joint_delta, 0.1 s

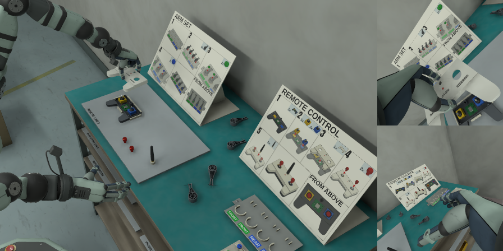R joints 144 58 45 134 28 28 34, 510 -129 263, 41 82 -40, 86 -50 -13, 81, tips 13 -10 103, 18 89 104, 3 90 105, -11 90 102. L joints 158 11 -25 110 7 -10 8, 490 439 193, -1 0 -100, -79 -61 1, 34, tips 13 -8 105, 13 -71 105, 6 -38 52, -8 -35 47. Torso joints 687. Base. Camera 715 -875 1099, -1 75 -66, 100 1 0

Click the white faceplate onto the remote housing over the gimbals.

R499499500498499500500500 L484550465536468578438485t501483498i501517498m500500500r500500500 B500500500
